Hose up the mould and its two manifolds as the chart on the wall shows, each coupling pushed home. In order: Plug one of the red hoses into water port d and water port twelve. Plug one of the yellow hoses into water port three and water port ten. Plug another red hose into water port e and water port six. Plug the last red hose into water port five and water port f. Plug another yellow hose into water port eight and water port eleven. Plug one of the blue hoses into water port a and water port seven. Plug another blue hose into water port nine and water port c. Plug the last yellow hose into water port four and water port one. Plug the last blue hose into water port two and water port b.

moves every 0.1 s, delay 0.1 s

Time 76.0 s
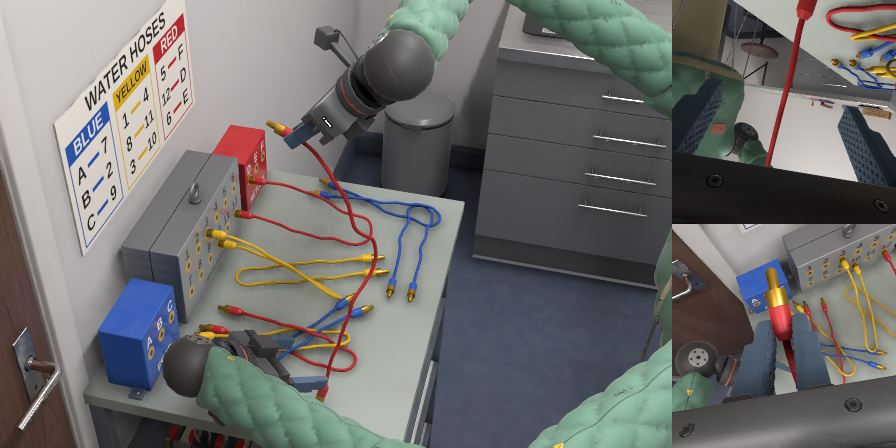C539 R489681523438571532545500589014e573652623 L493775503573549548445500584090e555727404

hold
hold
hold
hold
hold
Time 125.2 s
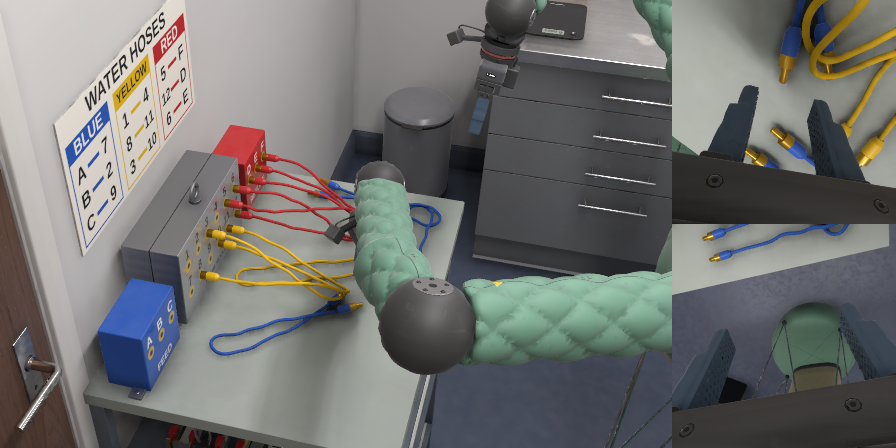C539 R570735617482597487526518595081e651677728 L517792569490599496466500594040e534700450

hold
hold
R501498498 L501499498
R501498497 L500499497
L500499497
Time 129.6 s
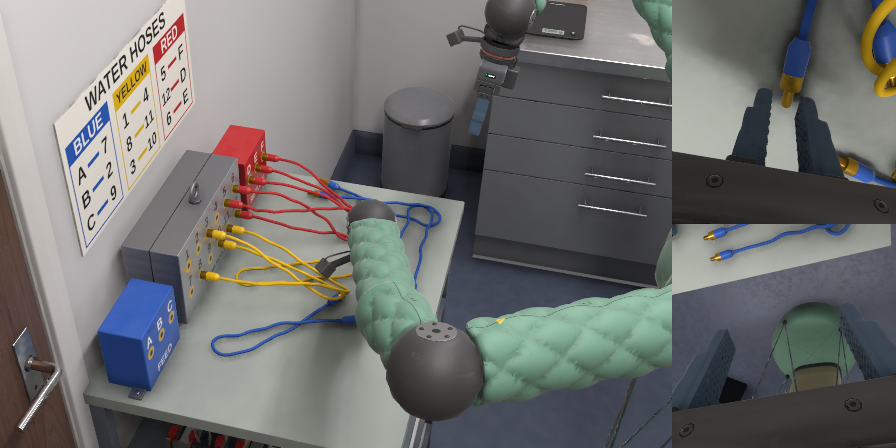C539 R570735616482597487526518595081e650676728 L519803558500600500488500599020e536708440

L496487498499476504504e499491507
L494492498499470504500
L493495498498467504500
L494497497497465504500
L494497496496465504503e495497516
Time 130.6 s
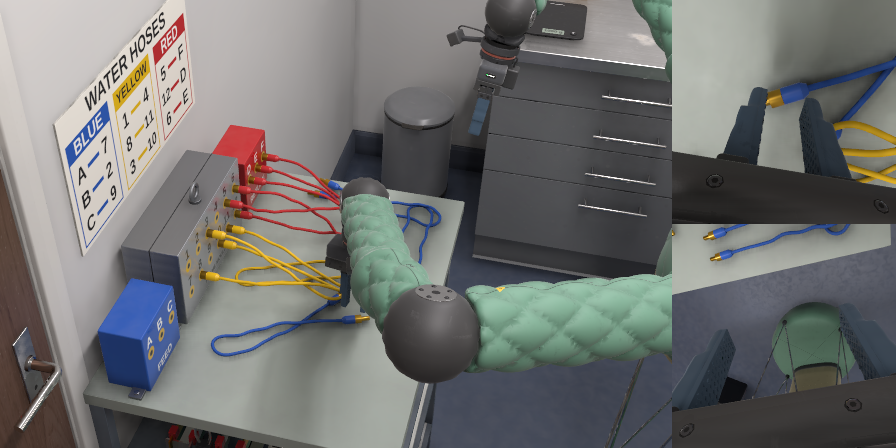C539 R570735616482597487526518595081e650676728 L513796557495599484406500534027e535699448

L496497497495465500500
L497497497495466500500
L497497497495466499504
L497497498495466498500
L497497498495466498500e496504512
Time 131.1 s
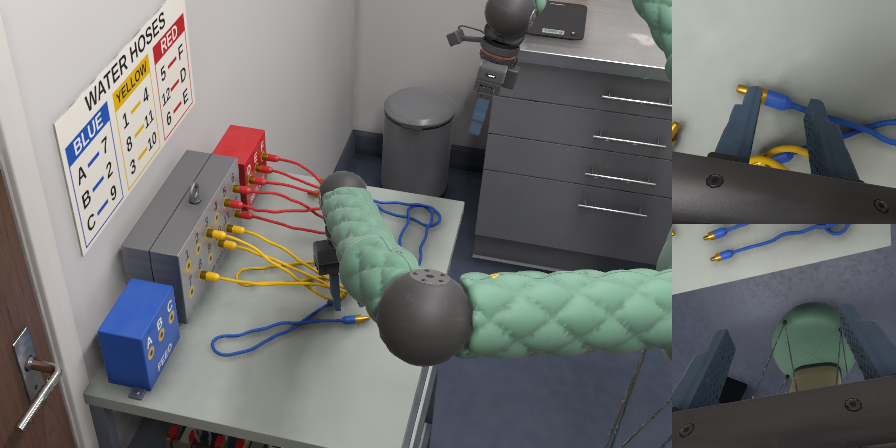C539 R570735616482597487526518595081e650676728 L510795556508597475404500471034e533699453

L497496499495465497500
L498496499496466497503
L498497500497466496500
L498496500497467496500e498507502
L497496500498466496500e499506499
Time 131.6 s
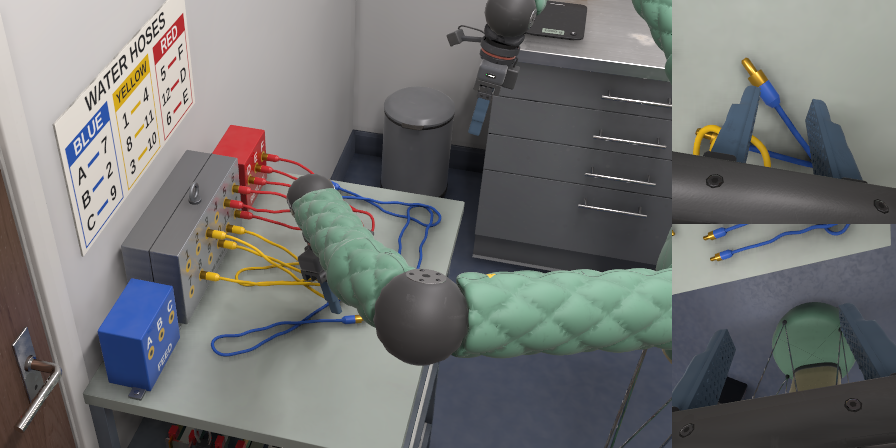C539 R570735616482597487526518595081e650676728 L508794556529593479441500419037e533701454

L497496501498466495503e500508495
L497497501499468495500e500511493
L497497502500473496500
L497498501500480497500
L499498500500487498500
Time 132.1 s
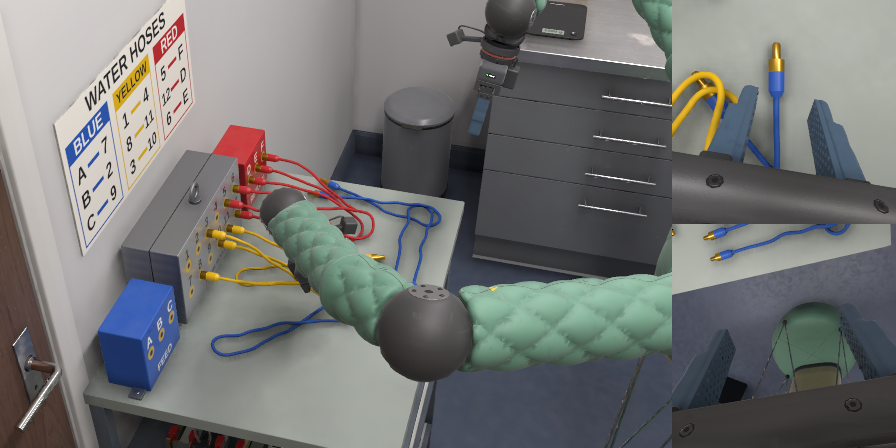C539 R570735616482597487526518595081e650676728 L506793557544590498496500400040e534702449

L500498500500493499500
hold
hold
L505508499501499500495
L510517500501499500488
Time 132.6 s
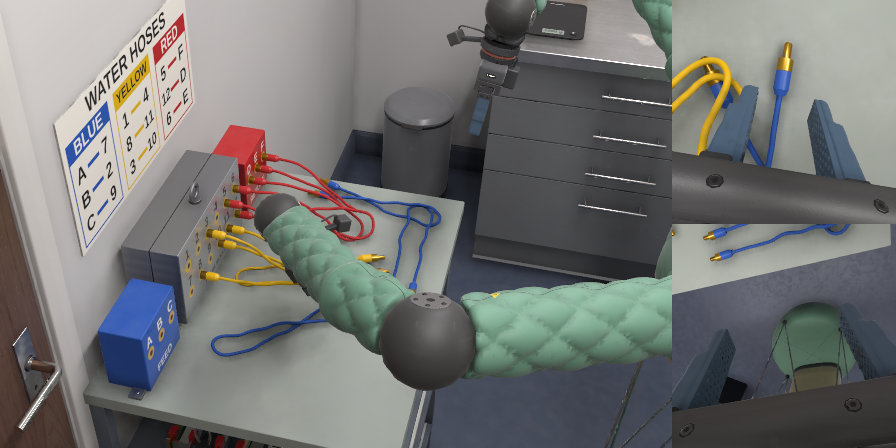C539 R570735616482597487526518595081e650676728 L506793557546589504509500400040e534703447

L513525500500498499500
L514526500e496515506
L512522500500499500500e496513507
L508512500e497508506
L505505499
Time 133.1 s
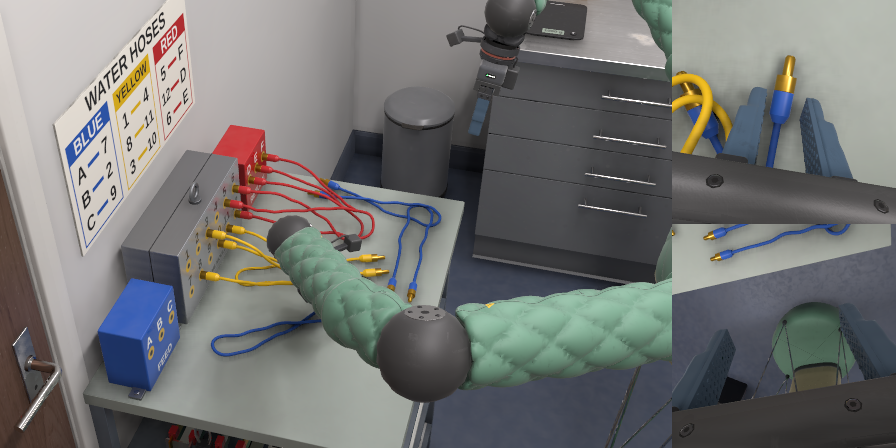C539 R570735616482597487526518595081e650676728 L511805558546589505511500401028e533708447

L502501499
hold
L500498499500500500472
hold
hold
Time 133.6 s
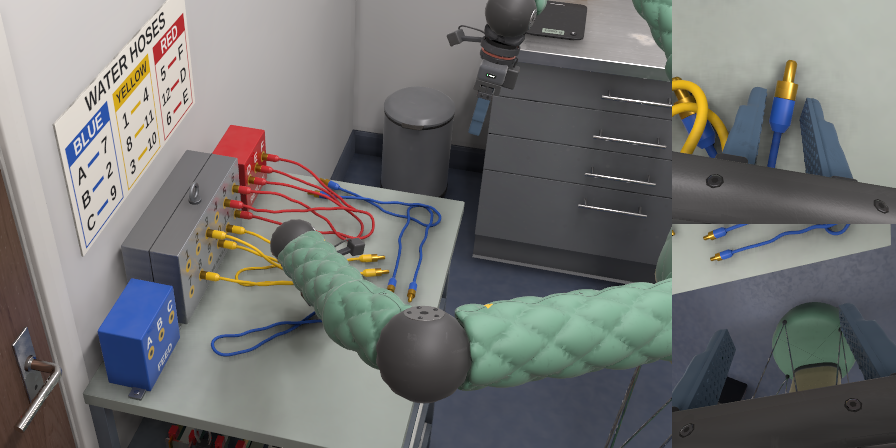C539 R570735616482597487526518595081e650676728 L512806558546589505511500401028e533709447

hold
hold
hold
L501494499
L501487499
L501476499
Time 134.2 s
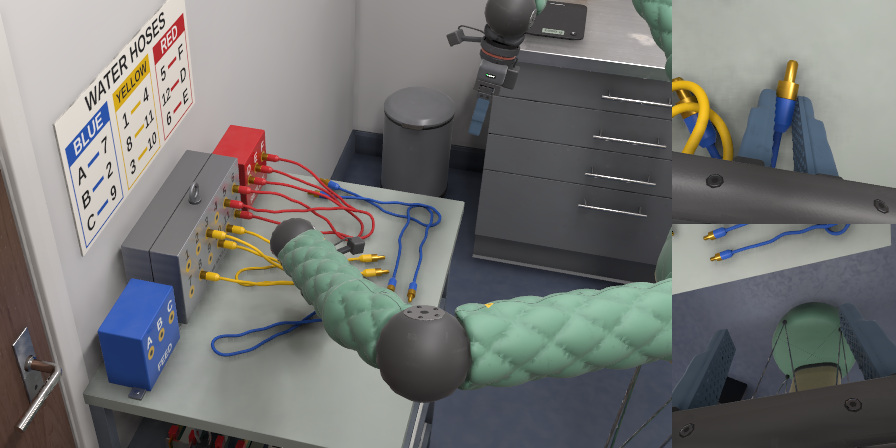C539 R570735616482597487526518595081e650676728 L512805558546589505511500401015e533708447

L501464499501500499500
L502451499501500494500
L503441499501500489500
L504435498502502483500e500490506
L504430498502506480500
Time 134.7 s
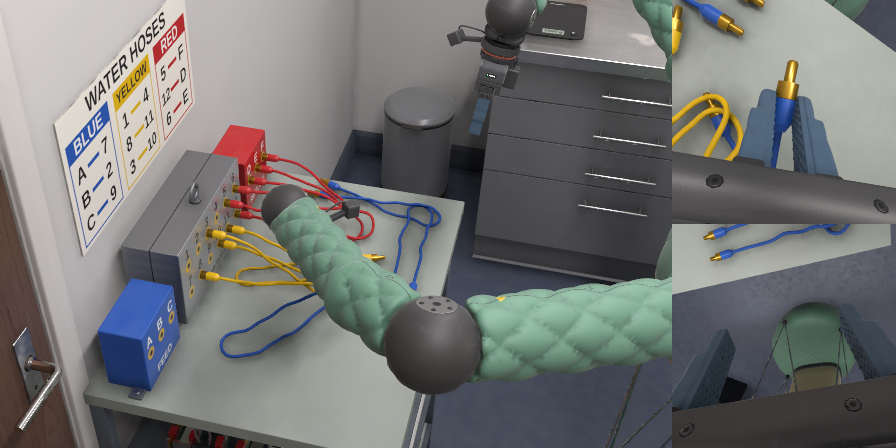C539 R570735616482597487526518595081e650676728 L513785558553585506512500401015e535702444

L502433496501513484500
L500437493500520492500
L497439492501529503500
L494442491502535511500e501469526
L491445490504538513500e503468523
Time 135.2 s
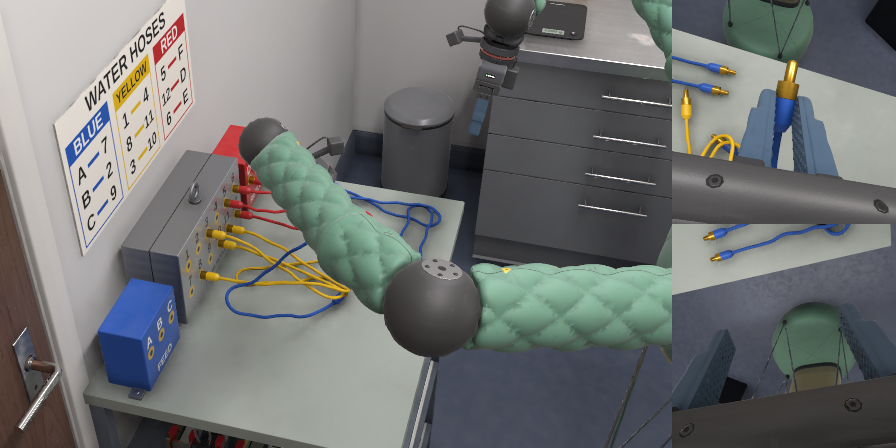C539 R569735616482597487526518595081e650676728 L512748555564575485476501403015e536692451

L490448490505539511500e505470519
L488452489504538507500e511456522
L488455490502537504500e518442526
R497500497500500499500 L488455490500538501500e524437528
R494502493500500497500 L487453489498540500500e527441528
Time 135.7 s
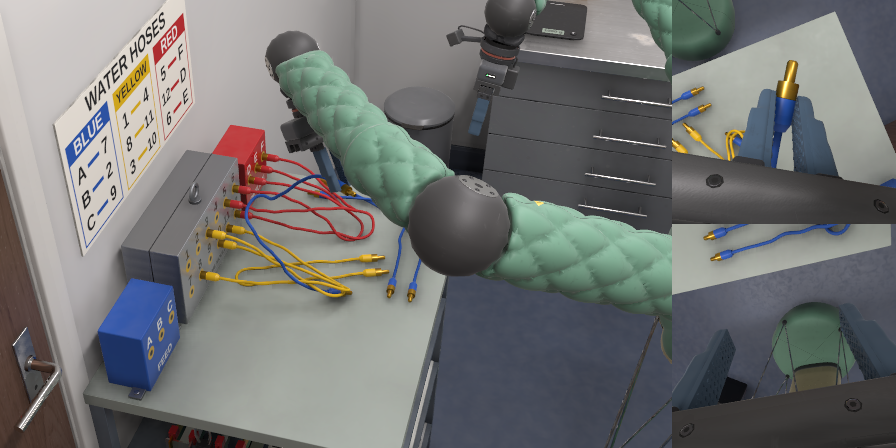C539 R569735616482597487526518595081e650676728 L506722551532584456419501441015e542668459

R486506486499501495500 L485453489497541500500e528448523
R477509479499502492500 L484454489497542500500e534448520
R468513473499503489500 L483452489497543500500e532456512
R464515470499503488503 L484451490496541501500e531464503
R462517468498504488500 L484449490497539501500e527472495
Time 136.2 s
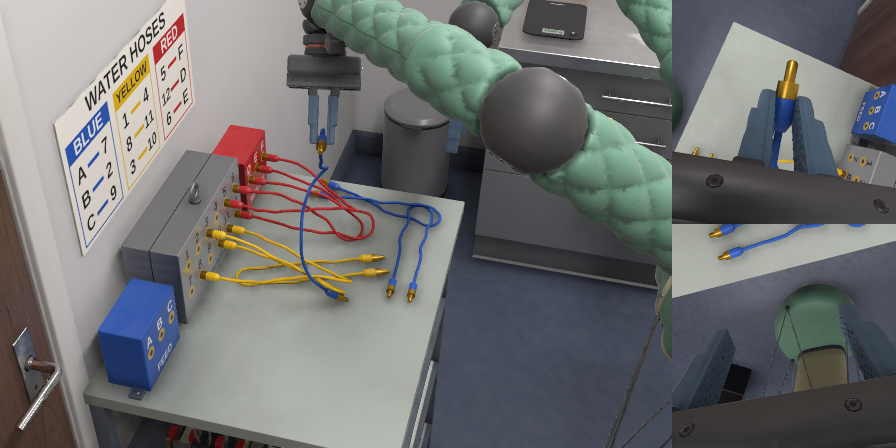C539 R560740608493599486530516594081e633672719 L498699546497581442400500506015e561637467

R462517468498504487500 L484445492497538501500e522482487
R463516469497504487500 L484443493498535502500e514492481
R462515468497504488500 L484441494498533502500e511496479
R462515469497504488500 L484441493498532502500e508499477
R461516467496504488500 L484439493498533503500e507502476
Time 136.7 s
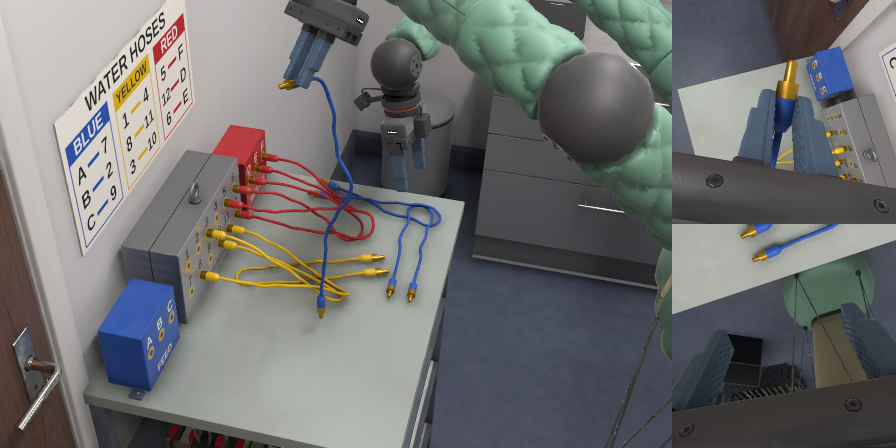C539 R536750590519596480541511591084e605673702 L488667543455577456430500572015e574626457

R462516467496504488503 L483448492499530503500e503507477
R462516467496505488500 L483459491499527502500e498511479
R462515469496505488500 L482484490499520501500e492515483
R461515469495505488500 L481506489500513501500e487518485
R462515469495505488500 L483527490500506501500e484520488
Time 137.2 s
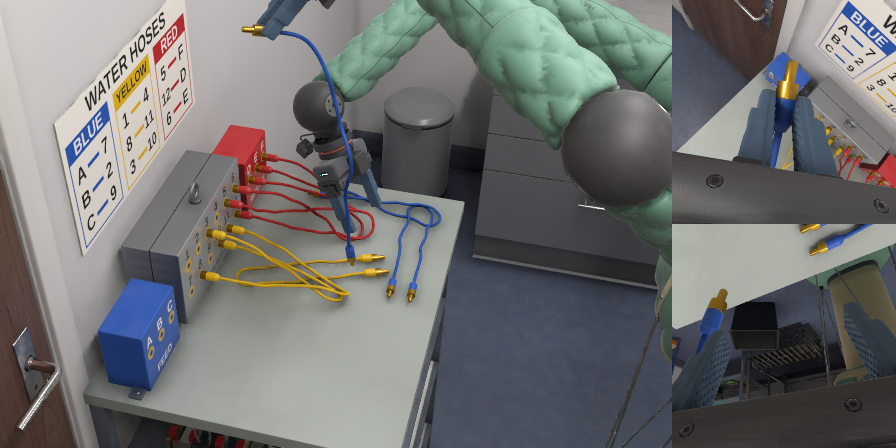C539 R515759573539587471550506586087e581685682 L478649538437575481471500596015e578629442

R461515468495505488500 L487540492e483520491
R462515468495505489500 L494545495e484519494
R462514469494505489503e468556453 L499544498e485518496
R465512472494505490500e472559454 L503540501e486516499
R471511477495505491500e478555456 L503533502e486514501
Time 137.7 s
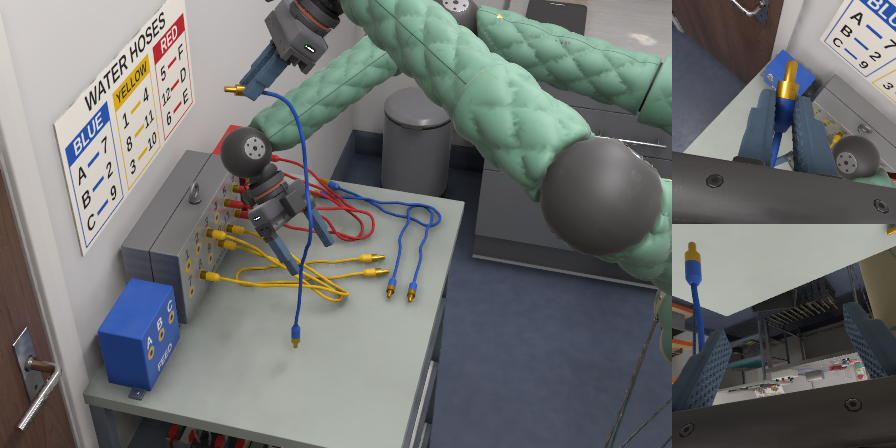C539 R493768555554573459559502581087e563704659 L472671534435574483474500597015e573637435

R479507483496504493500e484542462 L503524502e487512502
R486506488497502495500 L503516502e489510503
R493501494 L502507501e491507504
R499499498500501500500 L502501501
hold
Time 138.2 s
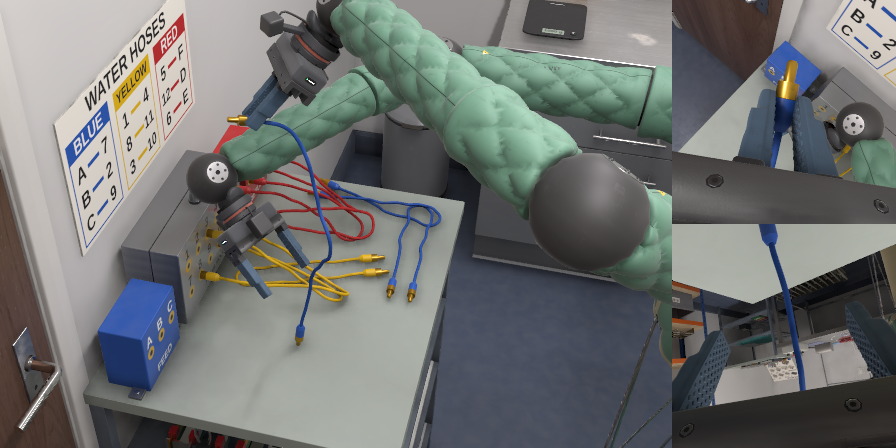C539 R483772548559565453562500578090e557720645 L472682534436574483474500597015e571641433

R502498502
hold
hold
L502498501
R502498503 L503498502
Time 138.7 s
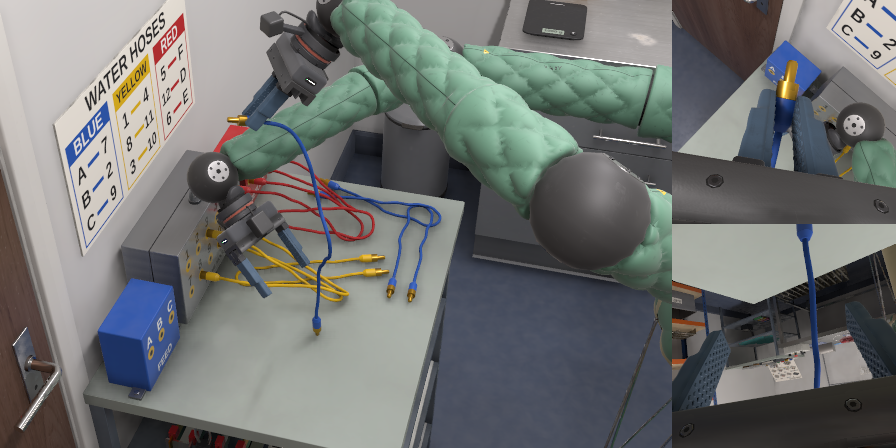C539 R483772548559566453563500578090e557720645 L472682534436575483474500597015e571641433

L503498503
hold
hold
hold
R503505502501500500492
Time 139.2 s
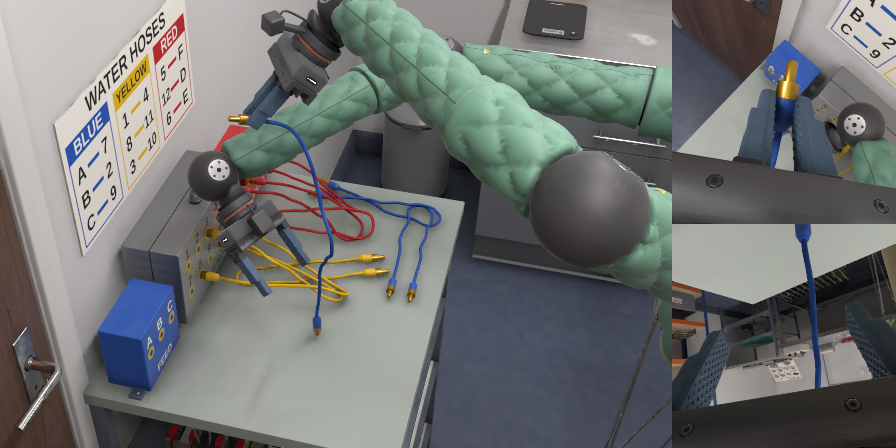C539 R484772549559566453563500578090e557720646 L472682535436574483474500597015e571640434

R505512504502500500471
R508521507504500499500
R511529510506500499479
R513534509507500499500e498514495
R514533506506500499497e497512493
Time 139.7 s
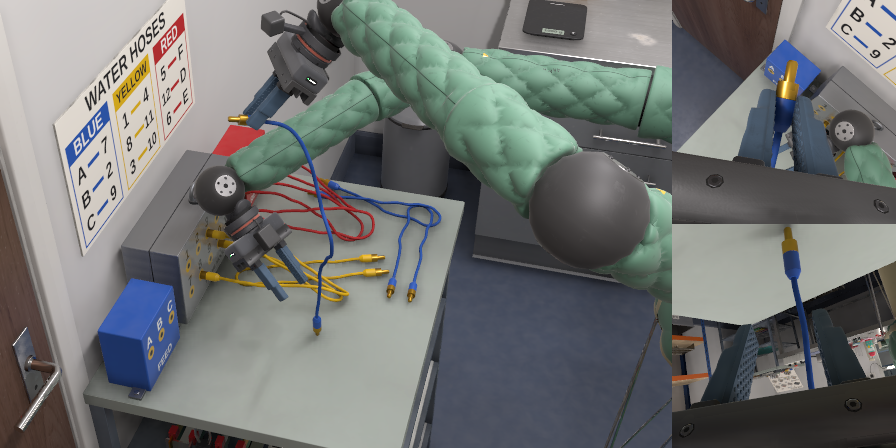C539 R487783552560568457563493577043e557723647 L472682535436574483474500597015e571641434

R515526501504500500500e498514494 Le492506506
R516522496502500500500e499517496
R516518493501500500500e499515495
R516516492e498513493
R512511494e498511493
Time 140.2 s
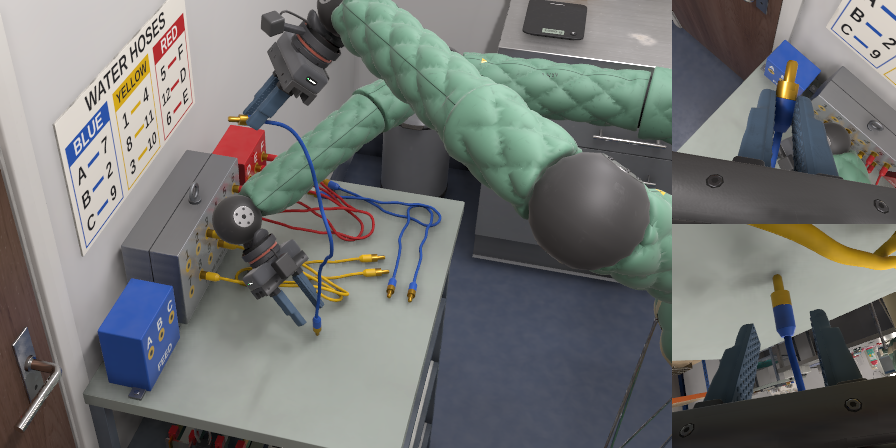C539 R494795550560570461563489577040e558727649 L472682535436574483474500597015e571641434

R509507496e498511493
hold
hold
R501498501500500500460
hold
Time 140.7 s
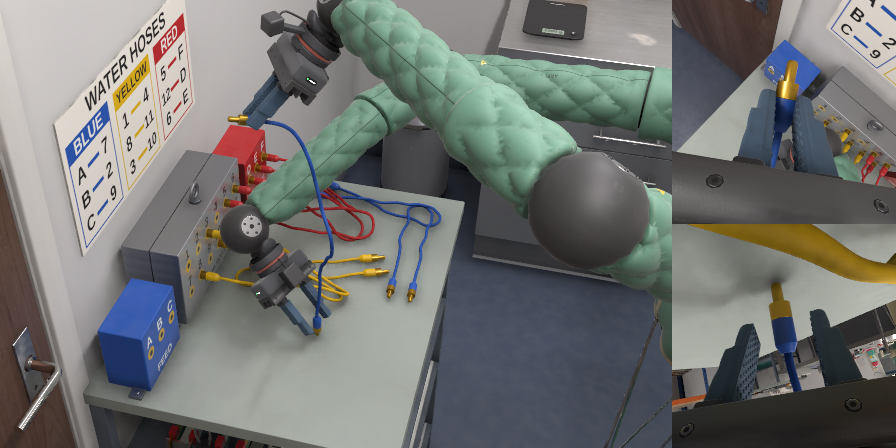C539 R497799548560570461563489577040e558728650 L472682535436575483474500597015e571641434

hold
hold
hold
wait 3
R502492501501499502500
R501483501502498504500
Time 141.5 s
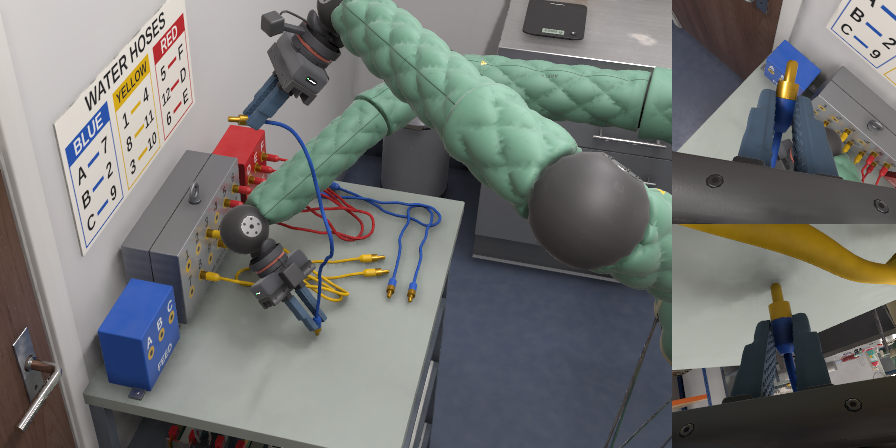C539 R497799548560570461563488577015e558728650 L472682535436574483474500597015e571641434

R499470502503497507500
R497461503505496511500e499470495
R491452505508493517500e500454491
R485451507511491522500e501449487 L502499501
R477457509513490528500e503450486 L501505498500501500500
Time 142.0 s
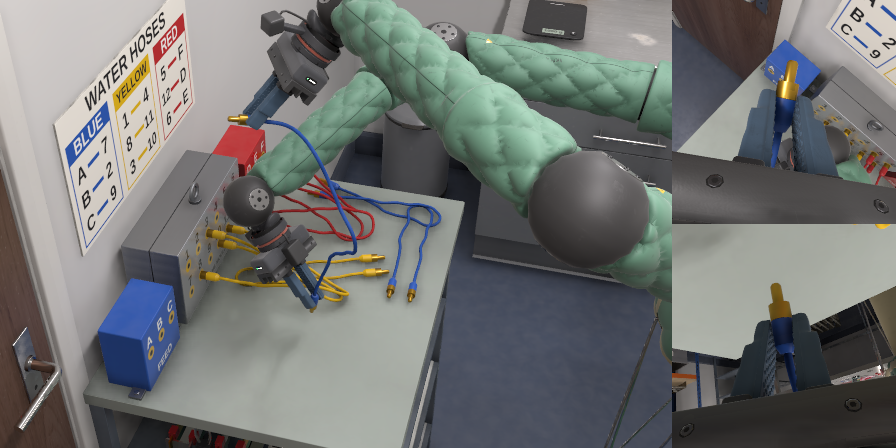C539 R495784550550582471559492581015e559712651 L472682535436574483474500597015e571640433

R471467510513490532500e505453487 L499513494500503499500
R468482510513490534500 L498527488501505498500
R466493510512490535500 L497539483501506497500e490525482
R465507510510491536500 L495551478501507497500e490530477
R465518510509492536500 L495557476501508496500e490535474
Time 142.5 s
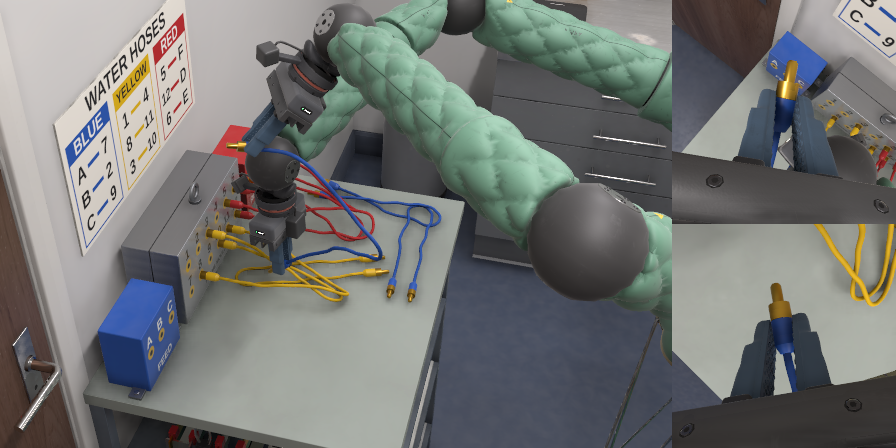C539 R479770554498600499544502590015e563686647 L471693529437576487480500598015e569647427

R467529509507493533500 L495560475500509496500e490538474
R468535508505494531500 L495561475500510496500e491539475
R471536507503496525500 L493559480500510496500e490537482
R474534506502497518500 L490560485500509496500e487535489
R478528507501498512500 L485560493500509496500e482533498
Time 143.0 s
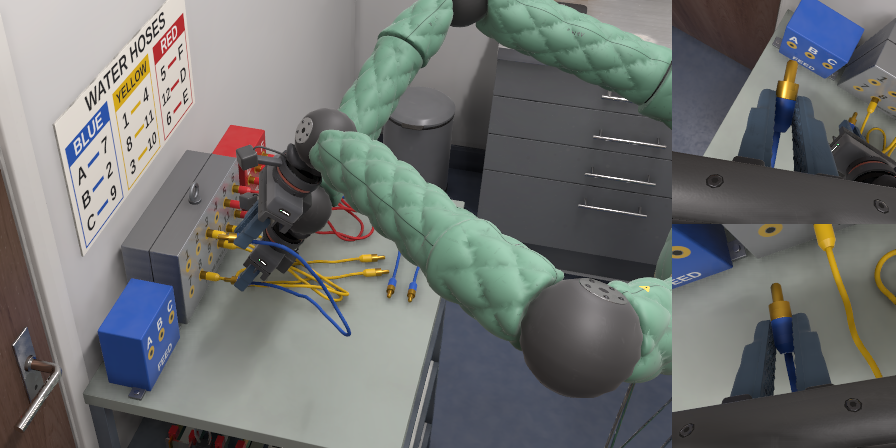C539 R460785558443582507529512595015e563683644 L467726516441581498497500600015e567665411

R481521508500499507500 L481562498500509496500e478532505
R487512506500500503500 L479560502500509496500e476531511
R494507503500500502500 L479560503500509496500e475531515
R498502501 L478559503500509496500e474532518
L477554504499508497500e474534519
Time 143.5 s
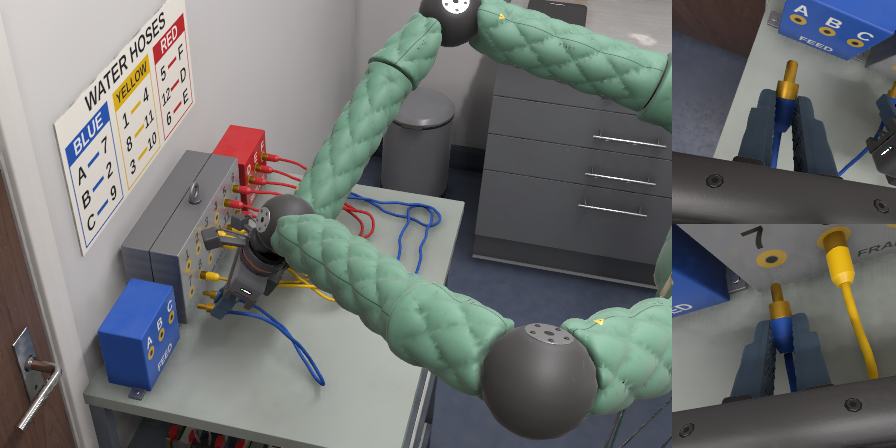C539 R451795561434574507525514596015e560691642 L456761515449586507514500599015e559680412

L477547505499507498500e474544516
L477541506500506498500e475542518
L478531505
L482519506500502500500
L488511505
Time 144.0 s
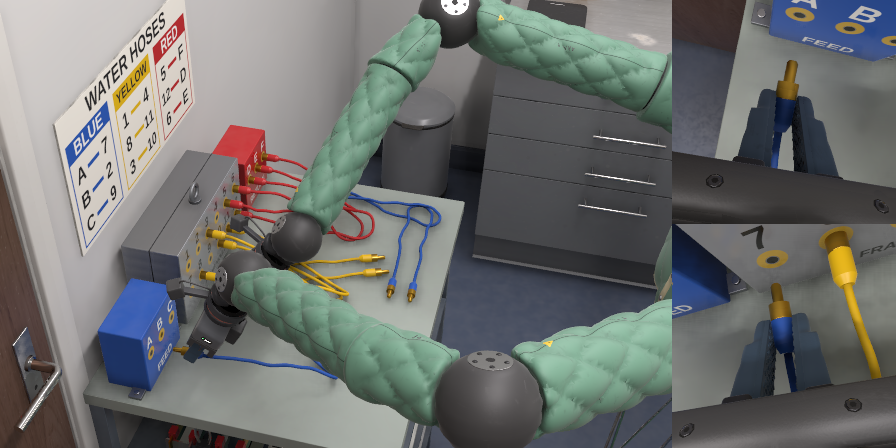C539 R451796561433574507525514596015e560691642 L443786517454588512525499597015e549696419

L493504504
L497500502500500500500
hold
hold
hold
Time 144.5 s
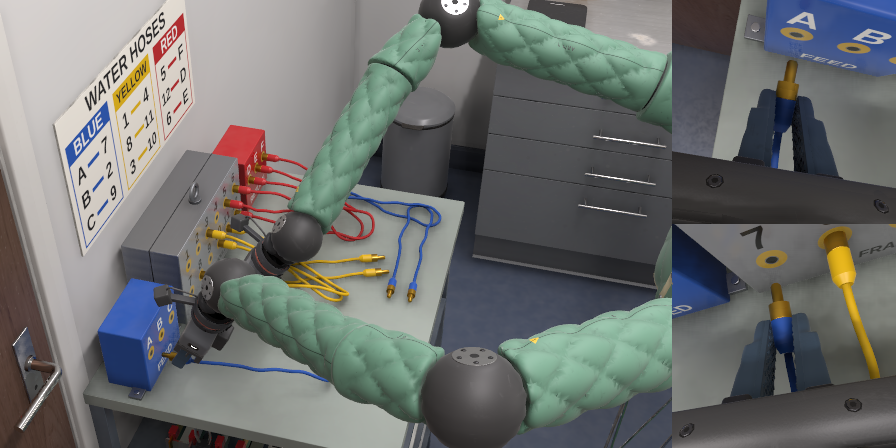C539 R451795561433574507525514596015e560691642 L439789518455588513526499597015e546699422

L502498501
hold
hold
L502497501
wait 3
R497498502 L497498502
R492498503 L492498503
R489499504 L489499504
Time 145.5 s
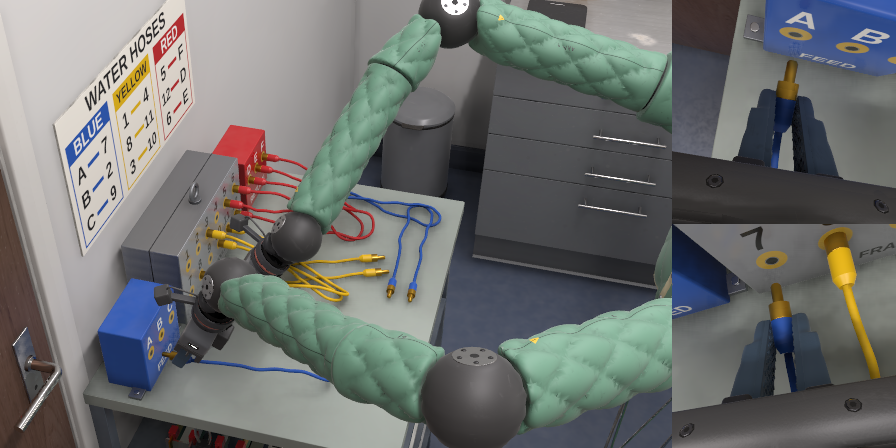C539 R451795561433574507525514596015e560691642 L439789518454588513526499597015e546699423

R488499504 L488499504
R490498504 L491498503
R494497503 L494498502
hold
R498498501
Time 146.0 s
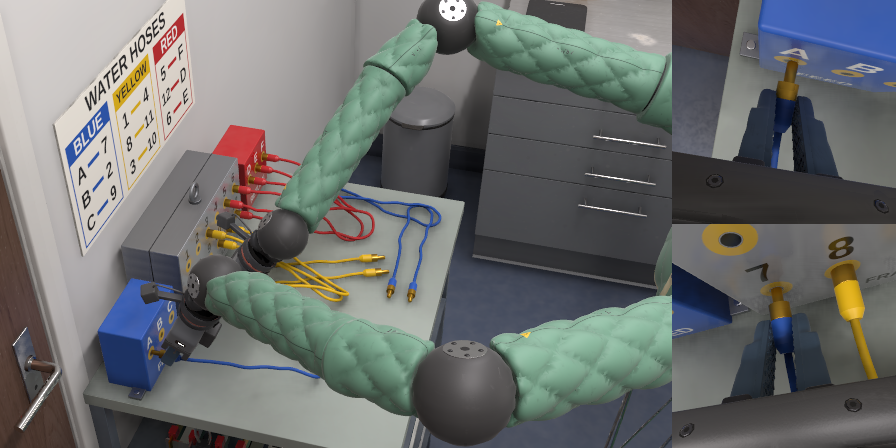C539 R445795562434575507526514596015e559694641 L434790520456589513526499596015e544700426

hold
hold
L498497501
L502497500
L506497499
L509497498
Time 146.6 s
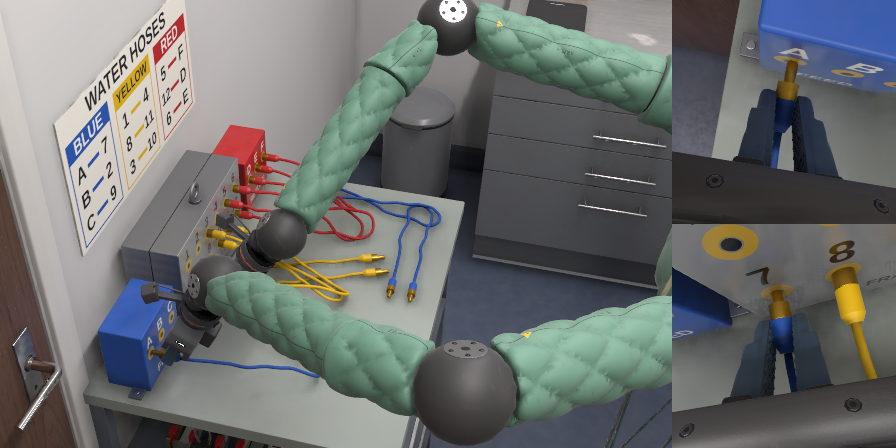C539 R444796563434574507526514596015e559694641 L434790520455589513526500597015e544700426

L508498498
hold
R501498501
L502498501499500500500
hold
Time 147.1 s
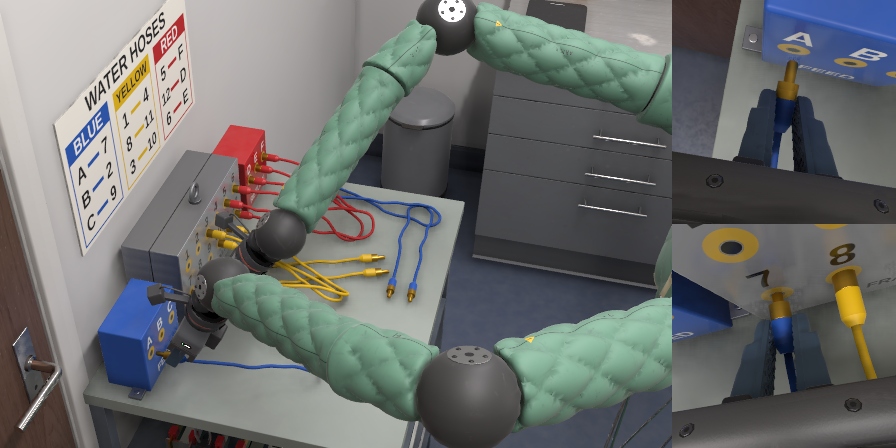C539 R444796563434574507526514596015e559694641 L436789519454588513526499597015e545700424

L501498501
L498499501
L495499502
L493499503
L492498503
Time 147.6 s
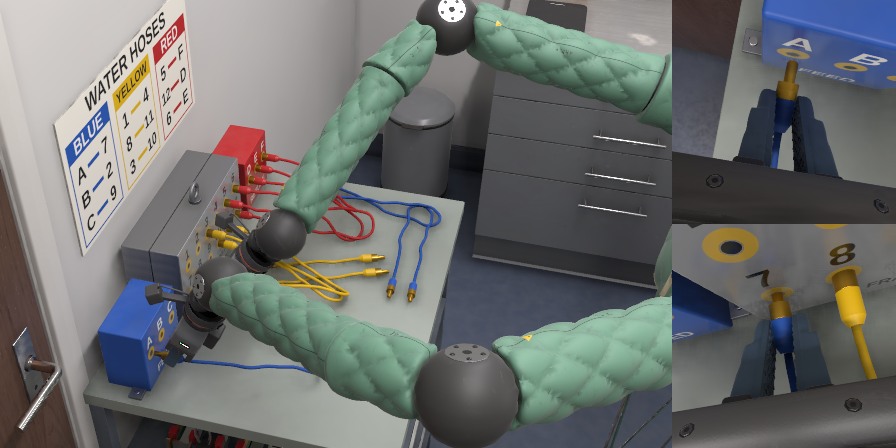C539 R444796563433574507526514596015e559694641 L435790519455588512526500597015e544700425

L495498502
hold
L500498502
hold
R501498500
R498498501 L497498503e493505512
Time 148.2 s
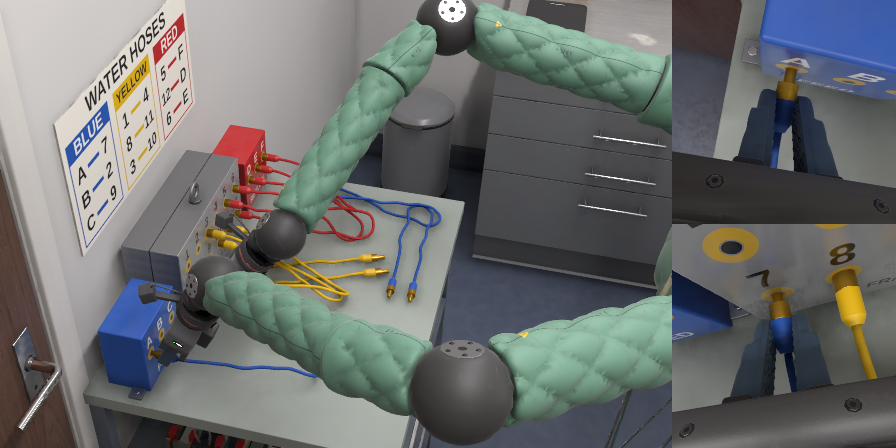C539 R444796563434574507526514596015e559694641 L433790519455588512526500597015e543701427

R495498502e495520498 L493498504
R491498503e495524500 L490498505
R489498504e495523499 L490498505
R487498504e495520496 L488499505
R486498504 L487499505
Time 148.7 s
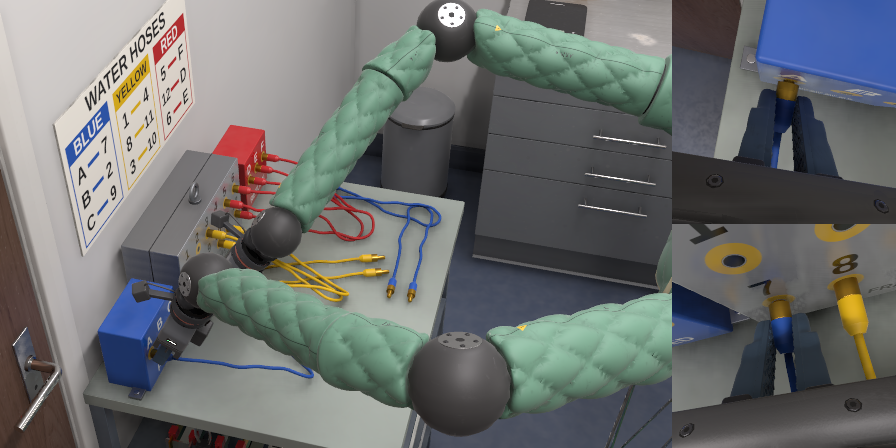C539 R443795563435575507526514596015e558699642 L431790520456589511526501597015e542701430

R488499503
R488499503
hold
hold
R496498501500500502500 L497499502501500502500
R503498500500500501500 L504498500500500501500
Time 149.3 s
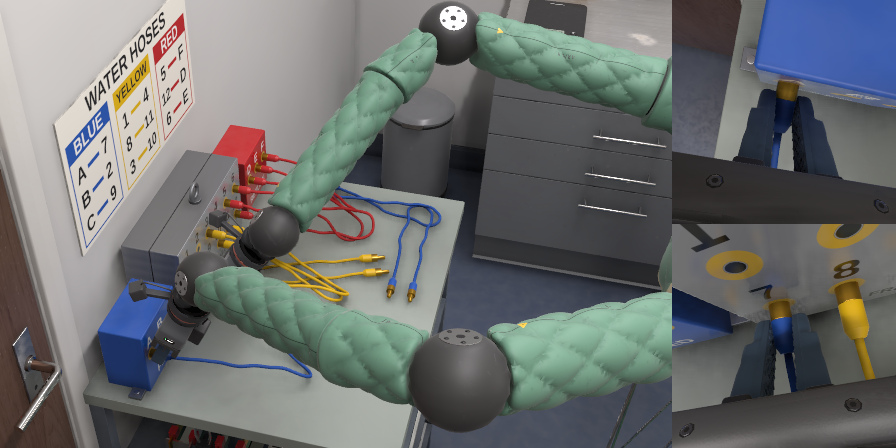C539 R442795563435576507526513596015e558701642 L430790520458590511526501597015e541702432

R504498499 L505498500
R504498500500500500515 L505498501500501500516
hold
hold
hold
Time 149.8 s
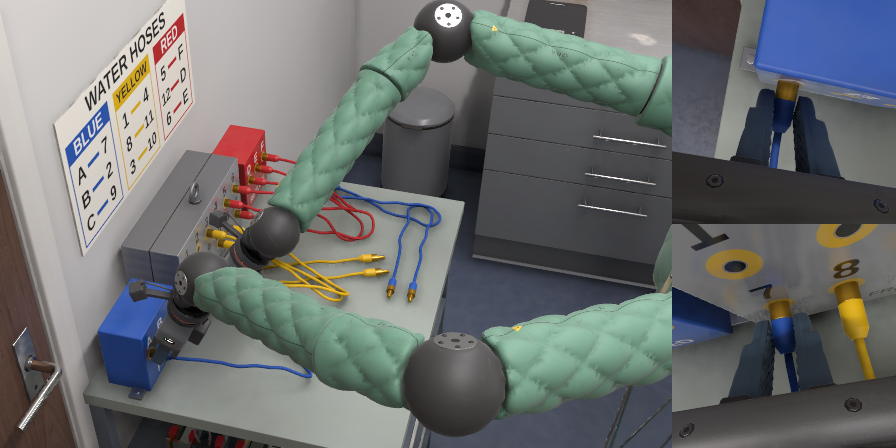C539 R442795563435576507526513596027e558700643 L431790520458590511526500597027e542701430

R503497501 L502495500
R505494500 L503493500
R509490500e499500497 L506489499
R516482500500499500500e502492501 L511480498
R523475501500497500500e506487509 L516471497500500500503
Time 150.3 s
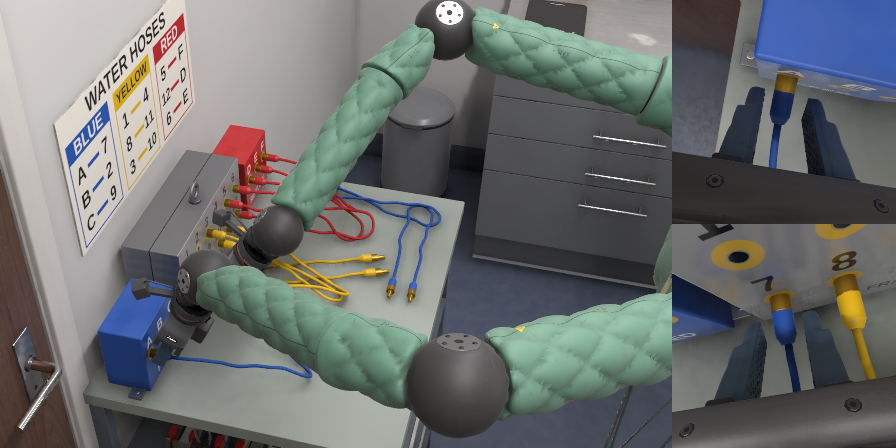C539 R444794563435576507526513596030e559698644 L432788520458590511526500596031e543699428

R532469503500492499500e511483520 L524463498500500499500
R539465507501487498503e516480530 L531457498500501498507
R546466513501480496500e523479541 L540456498500502497500
R551471516502473495504e528482547 L546459498501502496505
R554476519503469496500e531485549 L551462498501503495500
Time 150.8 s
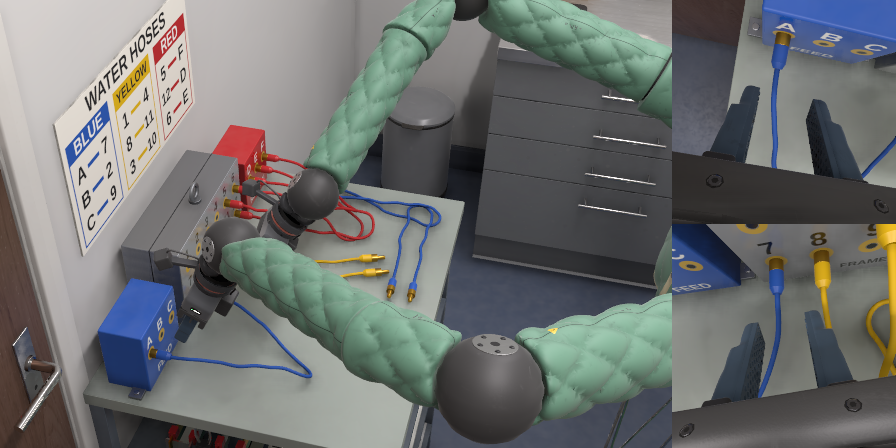C539 R462778565437577495507512599033e569683660 L446769518460591512528499596038e551690418

R557481520503467496500e533490549 L555464498501503494507
R559488521504466496500e532498548 L559468498501504493500e519491480
R560495522505465496503e531508547 L561471497501504493506e519493480
R560502522505465497500e529518545 L561471497501504493500e519495480
R561509523505465497500e527527545 L562471497501504493506e519497481
